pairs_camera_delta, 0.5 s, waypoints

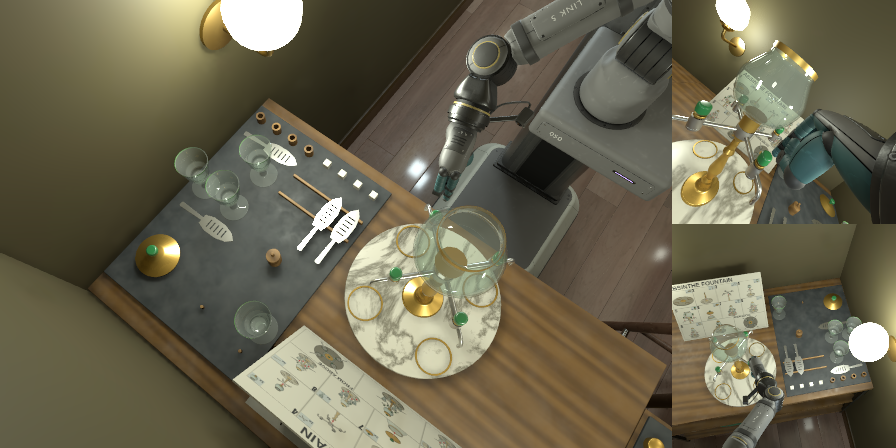R 183 -48 799, -5 69 72, -52 60 -61, 0, tips 17 37 67, 14 40 105, 5 36 63. Base. Camera 1044, 0 -34 -94

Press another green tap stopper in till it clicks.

position x=-3 y=+1 z=+2 rotation rx=+0.0 ry=+0.2 rz=-0.1 thumb thumb_x=+1 thumb_y=+1 thumb_z=+0 index index_x=+0 index_y=+0 index_z=+0 middle middle_x=+0 middle_y=+0 middle_z=+0 | base forward=+1 left=+0 turn_left=+0.0
